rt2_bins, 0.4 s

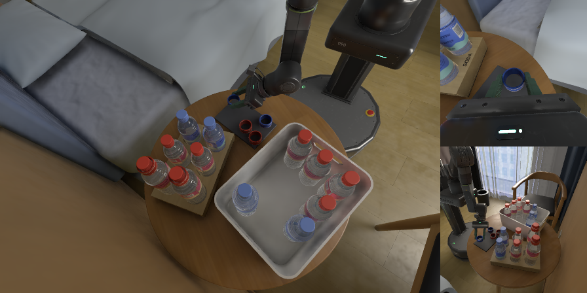R 488 -318 739, 31 -73 -61, -92 -39 0, 46. Camera 899 -9 1450, -28 -32 -90, -54 83 -12

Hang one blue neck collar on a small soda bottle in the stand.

0 143 124 195 128 128 132 153
